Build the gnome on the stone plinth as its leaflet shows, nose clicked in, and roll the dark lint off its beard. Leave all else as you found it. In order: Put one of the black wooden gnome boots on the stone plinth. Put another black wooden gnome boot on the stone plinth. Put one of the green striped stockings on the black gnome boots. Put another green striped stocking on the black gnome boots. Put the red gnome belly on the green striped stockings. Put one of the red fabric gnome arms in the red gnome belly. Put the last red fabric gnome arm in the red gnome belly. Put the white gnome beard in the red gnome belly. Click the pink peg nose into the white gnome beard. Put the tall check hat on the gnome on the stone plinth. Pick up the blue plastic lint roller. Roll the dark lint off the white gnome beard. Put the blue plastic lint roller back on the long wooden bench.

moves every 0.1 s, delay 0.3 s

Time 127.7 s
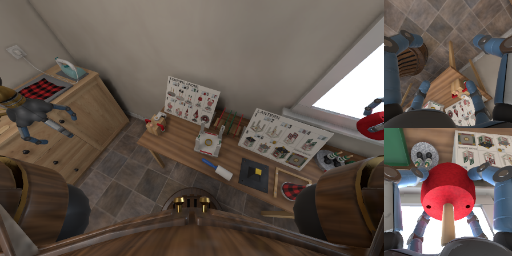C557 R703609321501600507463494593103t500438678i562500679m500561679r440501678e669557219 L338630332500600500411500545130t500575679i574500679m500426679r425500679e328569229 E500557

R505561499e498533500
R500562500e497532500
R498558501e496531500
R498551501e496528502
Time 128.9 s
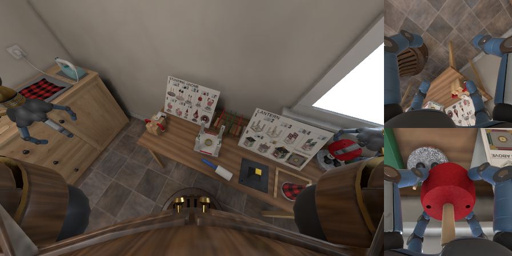C557 R714662318503600506465495594103t500438678i562500679m500561679r440501678e667585220 L338630332500600500411500545130t500575679i574500679m500426679r425500679e327569229 E500557

hold
R498498499
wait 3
R508499500
R518500500
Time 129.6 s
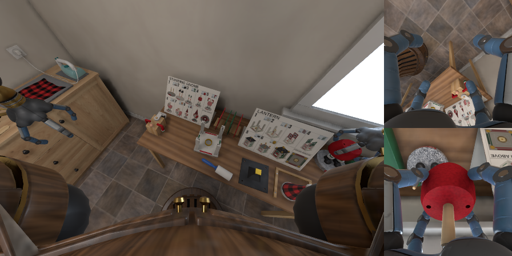C557 R713662318503600506465495594103t500438678i562500679m500561679r440501678e667585220 L338630332500600500411500545130t500575679i574500679m500426679r425500679e327569229 E500557

R529500500500501500500
R537500500500501500500
R536501501e504495523
R530501500e503495520
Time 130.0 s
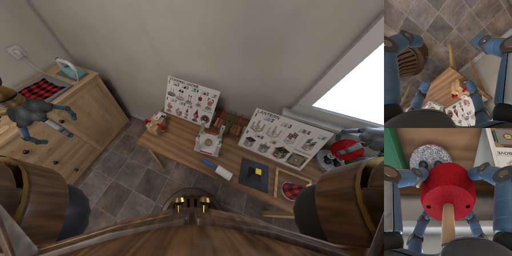C557 R719663319503600506465495594103t500438678i562500679m500561679r440501678e667585222 L338630332500600500411500545130t500575679i574500679m500426679r425500679e327569229 E500557

R519502499e502498514
R509504499
R503506499
R500506499
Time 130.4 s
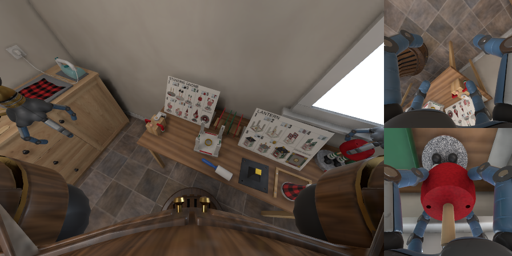C557 R733664319502600506466495594103t500438678i562500679m500561679r440501678e669584231 L337630332500600500411500545130t500575679i574500679m500426679r425500679e327569229 E500557

R500507499
R500507499i468501491r530500492
R499507499
R498506499
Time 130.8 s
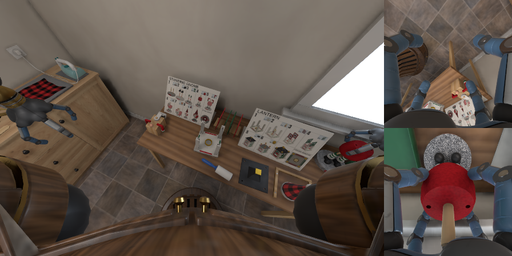C557 R735668319502600506466495594103t500438678i562500679m500561679r440501678e669586234 L338630332500600500411500545130t500575679i574500679m500426679r425500679e327569229 E500557

hold
R499499499
hold
hold
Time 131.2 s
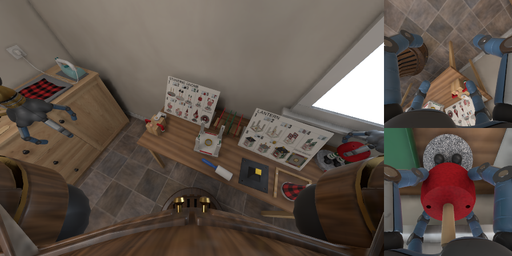C557 R735671319503600506466495594103t500438678i562501679m500561679r440500678e668587234 L338630332500600500411500545130t500575679i574500679m500426679r425500679e327569229 E500557

R500505499
R500511499
R499511500
R499508499
R499504499
R500501499t500516497i476500495m500477495r523501495
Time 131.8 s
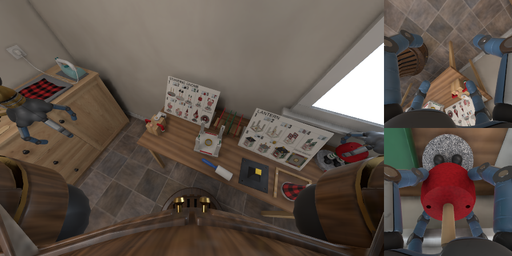C557 R735674319502600506466495594103t500438678i562501679m500561679r440500678e668589235 L338630332500600500411500545130t500575679i574500679m500426679r425500679e327569229 E500557

Rt500505499i492500499m500492499r508500499
Rt500499500i501500500m500501500r499500500
Rt500499500i501500500m500501500r499500500
Rt500499500i501500500m500501500r499500500
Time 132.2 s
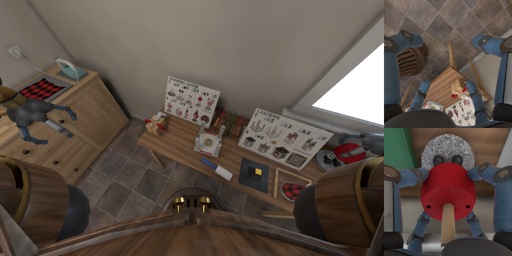C557 R735676319503600506466495594103t500438678i562501678m500561679r440500678e668590235 L338630332500600500411500545130t500575679i574500679m500426679r425500679e328569229 E500557

Rt500498500i501500500m500502500r498500500
R499501499t500495500i505500500m500506500r493500500
Rt500488500i512500500m500513500r487500500
Ri512500500m500512500r487500500
Ri507499500r492500500
hold
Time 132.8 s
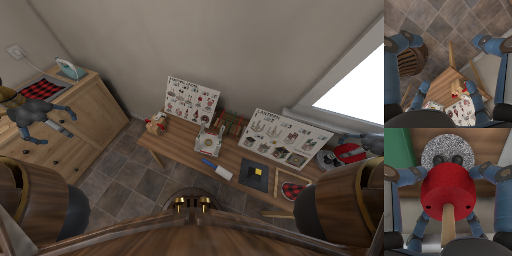C557 R735676319503600506466495594112t500434679i566501679m500565679r436500679e668590235 L338630332500600500411500545130t500575679i574500679m500426679r425500679e327569229 E500557

hold
hold
hold
R500488499
R500476499e504485498
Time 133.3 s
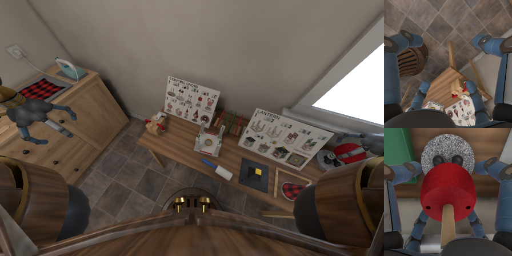C557 R735676319503600506466495594133t500424679i577500679m500577679r424500679e668590235 L338630332500600500411500545130t500575679i574500679m500426679r425500679e327569229 E500557

R500461499e505478496
R499449499e505474495
R498440499e505470495
R496437500500500501500t500503500i497500500m500497500r503500500e504468496
R484442504t500509500i491500500m500491500r509500500
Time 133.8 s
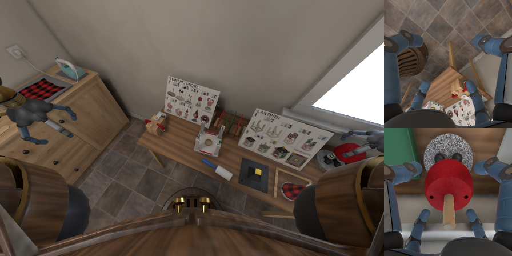C557 R735667319503600506466495594134t500424679i577500679m500577679r424500679e669585233 L338630332500600500411500545130t500575679i574500679m500426679r425500679e327569229 E500557

R468452509500500502500t500513500i488500500m500488500r512500500
R453471514500500502500t500512500i488500500m500488500r512500500e500489492
R443487517500500502500t500512500i488500500m500488500r512500500e499498492
R439497518500500503500t500511500i488500500m500488500r512500500e499503495
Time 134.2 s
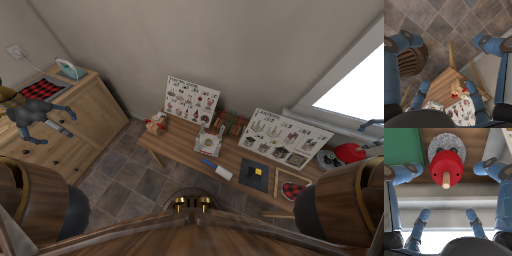C557 R732641320503600506466495594127t500427679i574500679m500573679r427500679e670572230 L338630332500600500411500545130t500575679i574500679m500426679r425500679e327569229 E500557

R438500519t500511500i488500500m500488500r512500500e500504501
R438500519500499503500t500512500i488500500m500488500r512500500e500506504
R437500519t500511500i488500500m500488500r512500500e500507506
R437500518501500503500t500512500i488500500m500488500r512500500e501504511
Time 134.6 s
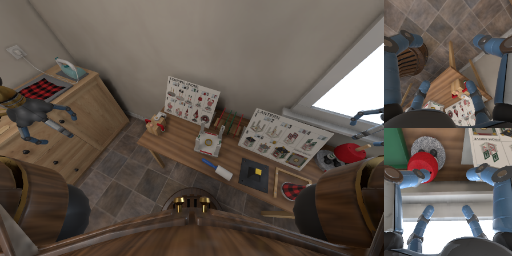C557 R709633327501600507467494594095t500444679i559500679m500558679r442500679e670570226 L338630332500600500411500545130t500575679i574500679m500426679r425500679e327569229 E500557

R438500518501500504500t500512500i488500500m500488500r512500500e501505513
R438500518t500501500i498500500m500498500r502500500e501506518
R437500519500499503500t500505498i491500497m500490497r510500497e501506524
R438500519500499503500t500502500i497500500m500497500r503500500e501505526
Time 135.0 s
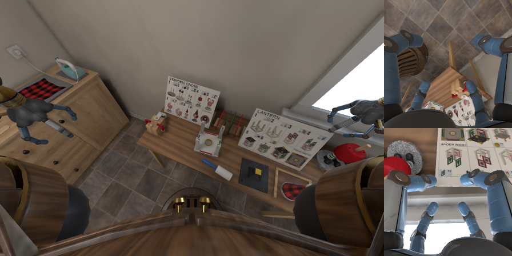C557 R682633336500600507467493594065t500459679i544500679m500543679r457500679e670571228 L338630332500600500411500545130t500575679i574500679m500426679r425500679e327569229 E500557

R438500519t500503501i496500501m500496501r504500501e501503528
R438500519501500503500t500499500i501500500m500500501r500500501e499504533
R439499518t500508497i488500495m500487495r513500495e498505535
R439499518500499503500t500501500i498500500m500499500r501500500e497503539
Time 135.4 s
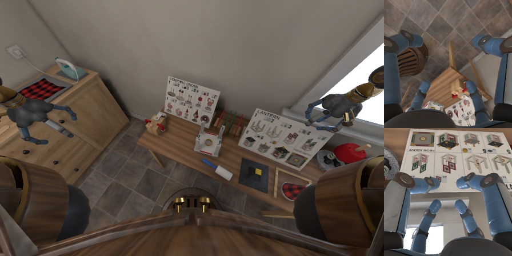C557 R655633344497600507466492594049t500466678i535500678m500534678r466500678e671573236 L338630332500600500411500545130t500575679i574500679m500426679r425500679e328569229 E500557

R439500518500499503500e495505542
R439499519e493503545
R439499518501500502500e491504545
R440500518501500503500e488504546
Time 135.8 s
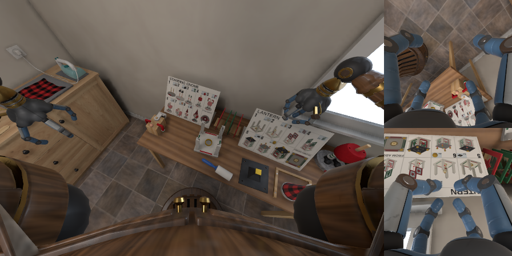C557 R628633353494600507466491594038t500470677i529500676m500528677r472500677e671574251 L338630332500600500411500545130t500575679i574500679m500426679r425500679e328569229 E500557

R440499518e486504547
R440499517501500502500e481503551
R439500517501500503500e479504549
R439501517e475504550
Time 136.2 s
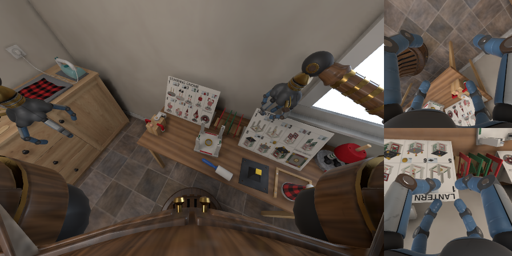C557 R601633362492599508467490594046t500467679i532500679m500533679r467500679e667575271 L338630332500600500411500545130t500575679i574500679m500426679r425500679e328569228 E500557

R440502516501499502500e472505549
R440505514501499502500e470504547
R440507512501500503500e466506545
R439509509e466509541
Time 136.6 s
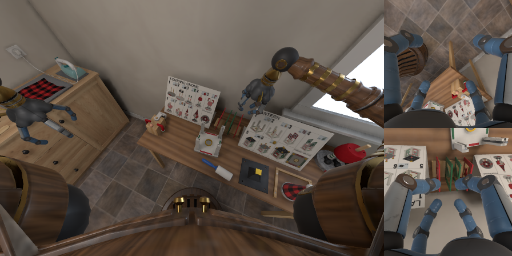C557 R574633370489599508467489594046t500467679i533500679m500533679r467500679e658576294 L338630332500600500411500545130t500575679i574500679m500426679r425500679e328569228 E500557

R439512507501500502500e462510540
R440515506501499502500e462512536
R441517504501499502500e460513533
R442519502501500502500e459514530
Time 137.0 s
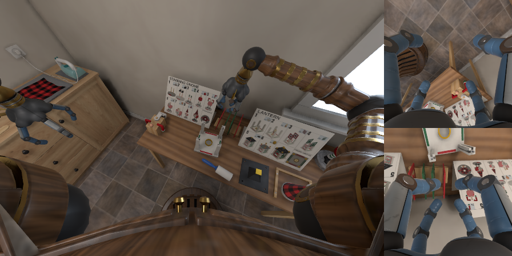C557 R546636376487599508467488594046t500467679i533500679m500533679r467500679e643578314 L338630332500600500411500545130t500575679i574500679m500426679r425500679e328568228 E500557

R442521500501500503500e457515527
R442522499e457516524
R442522500501500502500e453515523
R442522500502500502500e452515520
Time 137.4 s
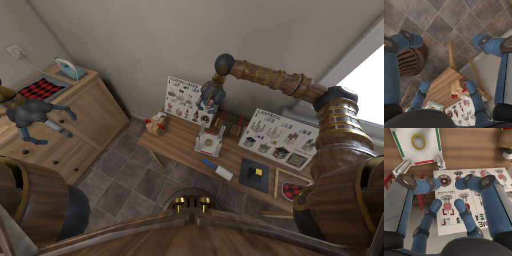C557 R520644378485598509467487593047t500467679i533500679m500533679r467500679e625582329 L338630332500600500411500545130t500575679i574500679m500426679r425500679e328568228 E500557

R443522499502500502500e452514517
R443522500501500503500e450513515
R442522500e449514512
R442522500501500502500e447514509
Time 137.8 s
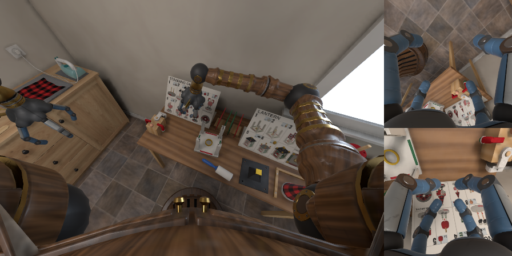C557 R490655379482598509467485593047t500467679i533500679m500533679r467500679e599590342 L338630332500600500411500545130t500575679i574500679m500426679r425500679e329568227 E500557

R443521500502500502500e447513506
R447520500502499503500e450510504
R454517501e456508501
R466513500e465505500
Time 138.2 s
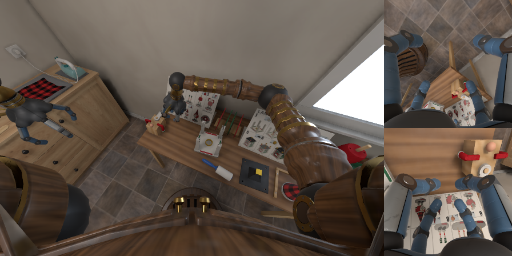C557 R467664379481598509468485593047t500467679i533500679m500533679r467500679e582594346 L338630332500600500411500545130t500575679i574500679m500426679r425500679e329568227 E500557

R479508500
R491503500
R499500500
hold
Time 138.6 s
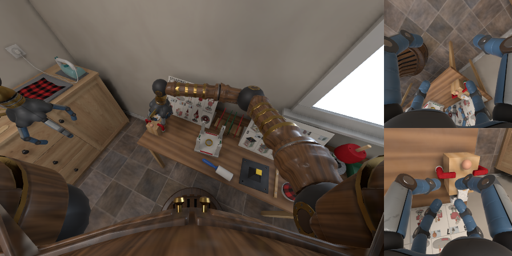C557 R446672379479597509467484593047t500467679i533500679m500533679r467500679e563597347 L339630332500600500411500545130t500575679i574500679m500426679r425500679e329568227 E500557

hold
hold
hold
hold
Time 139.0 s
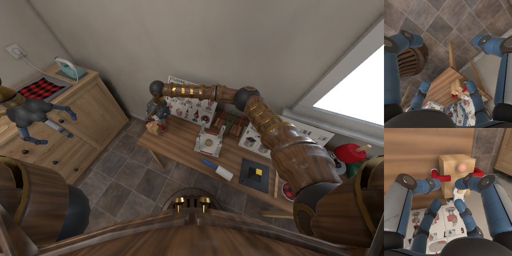C557 R443673380478597510467483593047t500467679i533500679m500533679r467500679e560597347 L339630332500600500411500545130t500575679i574500679m500426679r425500679e329568227 E500557

R502499499
hold
hold
hold
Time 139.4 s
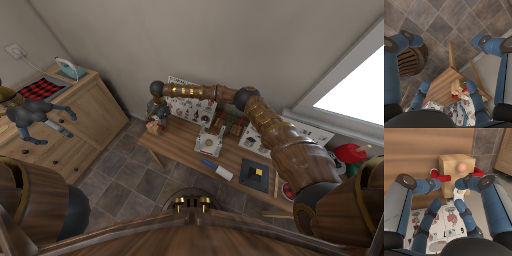C557 R443673380478597510467483593047t500467679i533500679m500533679r467500679e560598347 L339630332500600500411500545130t500575679i574500679m500426679r425500679e329568227 E500557

R501506498500500501500
R501514497
R501522497
R500527497
R500527498501499500500e494512495
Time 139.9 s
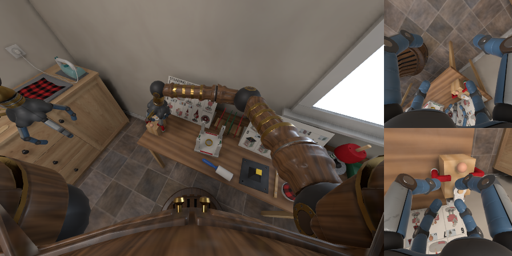C557 R444674380478597510467483593047t500467679i533500679m500533679r467500679e561598347 L339630332500600500411500545130t500575679i574500679m500426679r425500679e329568227 E500557

R501522498e495508497
R501516498e496507497
R501510499e496506497
R502505500e496504498
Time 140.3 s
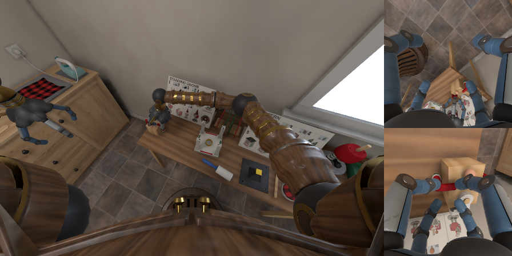C557 R443685379477597510467483593047t500467679i533500679m500533679r467500679e560604344 L339630332500600500411500545130t500575679i574500679m500426679r425500679e329568227 E500557

R502501499e497501500
hold
Rt500502500i498500500m500497500r503500500
Rt500504500i496500500m500495500r505500500
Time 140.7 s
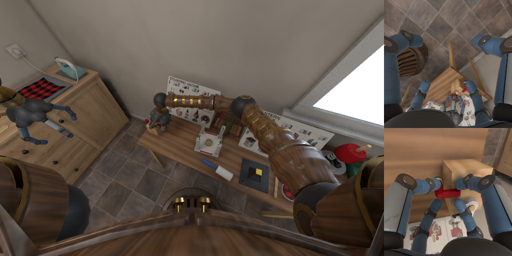C557 R443691379477597510466482592046t500467679i533500679m500533679r467500679e559607343 L339630332500600500411500545130t500575679i574500679m500426679r425500679e329568227 E500557

Rt500504500i495500500m500495500r505500500
Rt500504500i495500500m500494500r506500500
Rt500504500i495500500m500494499r506500499
Rt500504500i495500500m500493499r506500499
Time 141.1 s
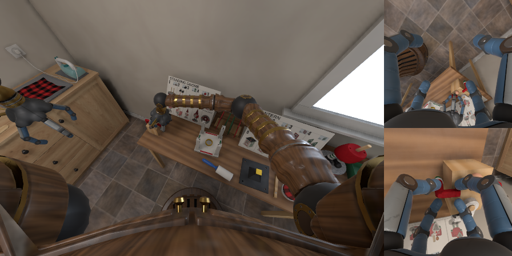C557 R443690379477597511466482592042t500470679i530500679m500531679r470500679e559606344 L339630332500600500411500545130t500575679i574500679m500426679r425500679e329568227 E500557

Rt500505500i495500500m499494499r505500500
R501501499t500499500i494500500m500495500r500499500
Ri494500500m500495500
Rt500503499i496499498m500498499r505500498
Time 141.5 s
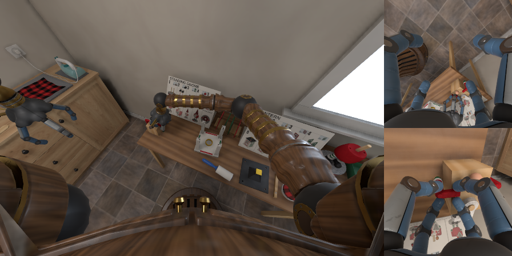C557 R443690379477597511466482592032t500474679i526500679m500525679r475500679e559606344 L339630332500600500411500545130t500575679i574500679m500426679r425500679e329568228 E500557

Rt500509497i492500496m500494496r511500496
Rt500512496i486500492m500487493r516500493
Rt500511495i483500491m500485492r516499492
hold
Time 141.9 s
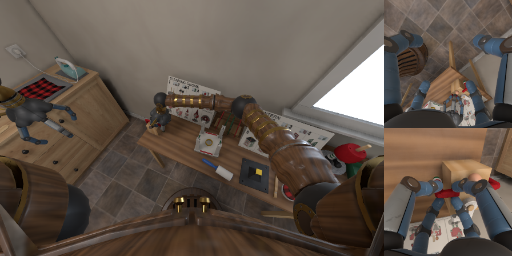C557 R443690379477597510466482592030t500473679i524500680m500522680r475500679e559606344 L339630332500600500411500545130t500575679i574500679m500426679r425500679e329568228 E500557

Ri485500493
Ri486501493m501487493r515498492
hold
R502500499
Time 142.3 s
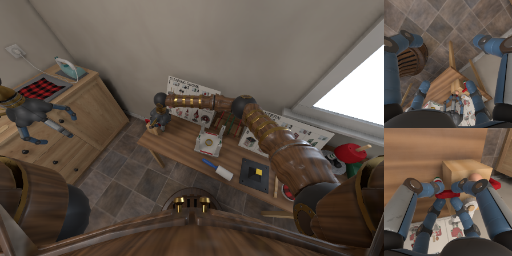C557 R443690379477597510466482592025t500476679i522500678m499521678r478501679e559606344 L339630332500600500411500545130t500575679i574500679m500426679r425500679e329568228 E500557

R502494499
R501487499
R501480499i486502493r515497492
R501473500
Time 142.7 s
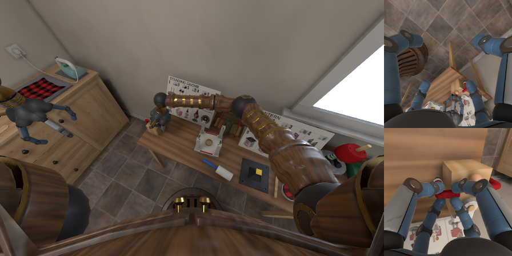C557 R443690379477597510466482592025t500476679i522500678m499521678r478502679e559606344 L339630332500600500411500545130t500575679i574500679m500426679r425500679e329568228 E500557

R501461500e500480507
R500450499e500473509
R501441499t500510494i487503493m502488493r515496492e499470510
R501437498e498468510
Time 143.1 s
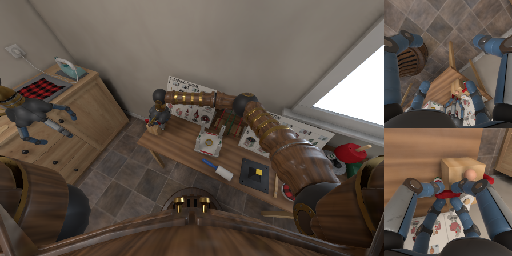C557 R444682379477597511467482592025t500476679i522500678m499521678r478501678e561603345 L339630332500600500411500545130t500575679i574500679m500426679r425500679e329568227 E500557

R501435499499500500500e496467509
R502435499e496469507
R507436498e500468506
R514439496i487503494m503488494e507469505
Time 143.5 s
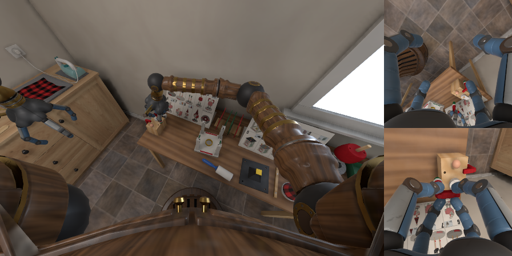C557 R444658379477597511467482592025t500477678i522501678m499521678r478501678e562590349 L339630332500600500411500545130t500575679i574500679m500426679r425500679e329568227 E500557

R528446493e519473503
R542455490
R554470488
R561484487499500499500e550498492
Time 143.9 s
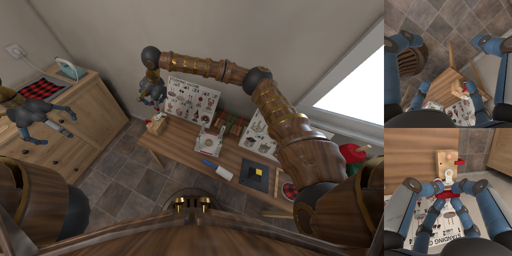C557 R447631378477597511467482593025t500477678i522501678m499521678r478501678e565577352 L339630332500600500411500545130t500575679i574500679m500426679r425500679e329568227 E500557

R563493487e554501488
R563498486e554505484
R563501485e554508480
R563500485e552506477
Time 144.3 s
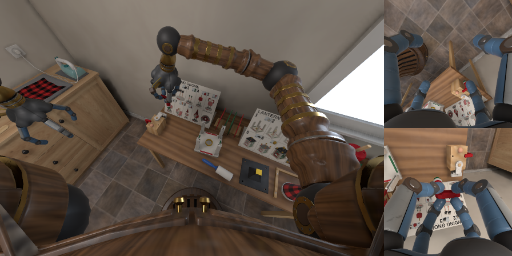C557 R468617373477597511467482592025t500477678i522501678m499521678r478501678e585572349 L339630332500600500411500545130t500575679i574500679m500426679r425500679e329568227 E500557

R564500486498500499500e552507473
R565500486t500511495i487504493m504488494r516495492e551508469
R564501486499500499500e551508465
R564501486
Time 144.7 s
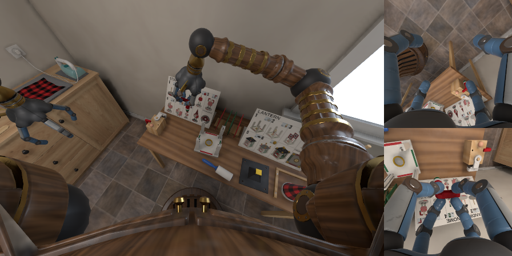C557 R495616367477597511467482592025t500477678i522501678m499521678r478501678e610575340 L338630332500600500411500545130t500575679i574500679m500426679r425500679e328569227 E500557

R564500485
R564500485499500498500e543505456
R563500486e539504454
R563501486e538507449
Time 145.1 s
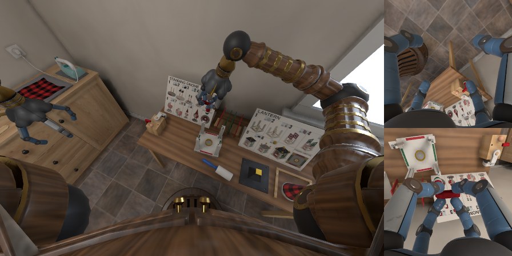C557 R522616362478597511467482593025t500477678i522501678m499521678r478501678e633578324 L338630332500600500411500545130t500575679i574500679m500426679r425500679e328568227 E500557

R564501486
R565500486499501499500
R564500486
R563501486499500499500e526491442
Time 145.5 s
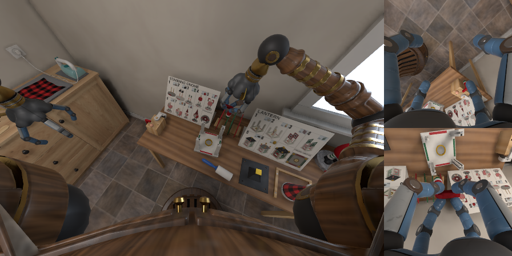C557 R550616355479597510466483593025t500477678i522501678m499521678r478501678e652582302 L338630332500600500411500545130t500575679i574500679m500426679r425500679e328569228 E500557

R564500486e524479441
R564500486499500499500e517487446
R563500485e511501449
R563500486i487505493m505488494e506504455
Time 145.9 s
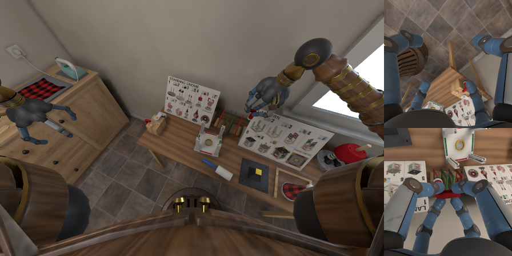C557 R577617350479597510467483593025t500477678i522501678m499521678r478501678e664584276 L338630332500600500411500545130t500575679i574500679m500426679r425500679e328569228 E500557

R563500486e504502458
R563500486e502501462
R563500486499501498500e501500466
R563500486e500498471
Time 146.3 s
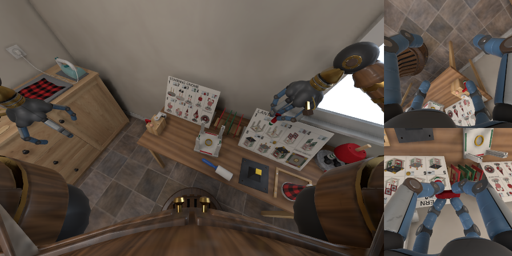C557 R605617344479597509467484593025t500477678i522501678m499521678r478501678e669582252 L338630332500600500411500545130t500575679i574500679m500426679r425500679e328569228 E500557

R562500486e499499475
R562501487e499498479
R563501487e500494482
R563500486e500493485
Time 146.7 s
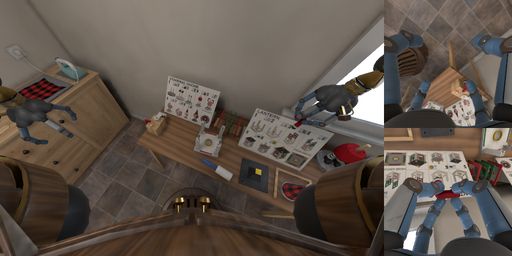C557 R632617338480598509467485593025t500477678i522501678m500521678r478502678e670583236 L338630332500600500411500545130t500575679i574500679m500426679r425500679e328569229 E500557

R562499486e500492490
R562499486500501498500e500492493
R562500487e501492498
R563501487500500498500t501511494m506488495r515494492e502490502
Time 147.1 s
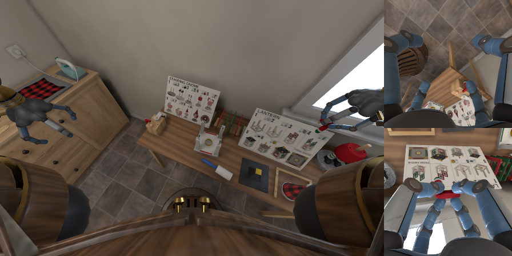C557 R660617332480598508467485593025t500477678i522501678m500521678r478502678e669581227 L338629332500600500411500545130t500575679i574500679m500426679r425500679e328568229 E500557

R563500487e502489504
R562499487e503487509
R562500487e503485512
R561501487499501497500
